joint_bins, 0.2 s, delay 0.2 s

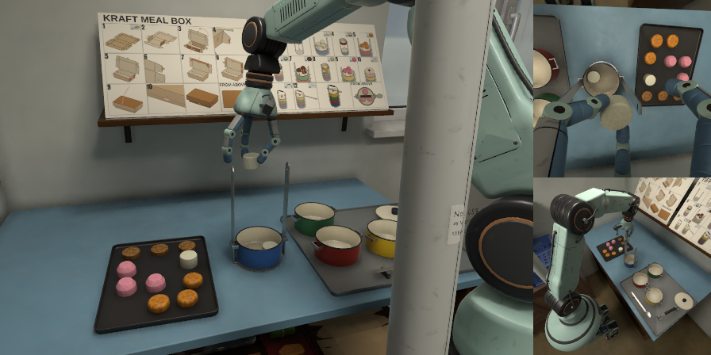R joints -20 22 84 8 70 -42, 472 211 289, -9 14 -98, 52 85 7, 64, tips 0 -26 147, 55 32 146, -26 16 148. Torso joints 281. Base. Camera -277 431 545, 88 -31 -37, -32 -95 3

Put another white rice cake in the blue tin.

129 137 138 129 110 124 89 128 128 128 128 128 128 128 128 128 128 128 128 128
